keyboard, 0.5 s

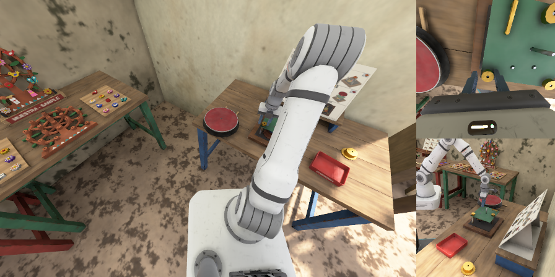R 324 611 554, 0 100 -1, 94 0 -33, 37. Base. Camera 741, 0 81 58, 100 0 0

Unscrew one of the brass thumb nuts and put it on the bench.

> a25 f1 w18 x1
